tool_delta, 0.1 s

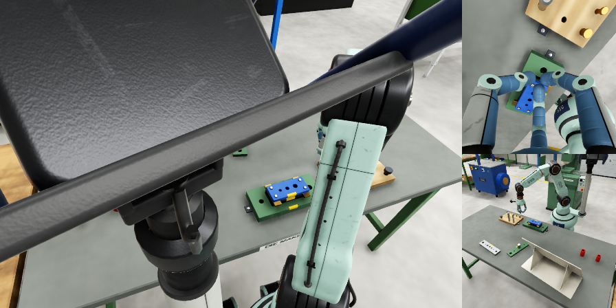R 326 596 592, 2 100 -1, 29 -1 -96, 9, tips 0 -14 143, 10 6 141, -10 6 141. Base. Camera 759, 2 73 69, 100 -3 0

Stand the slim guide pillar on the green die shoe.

R529486490501500502521t500491504i510506505m491506505 B500500500
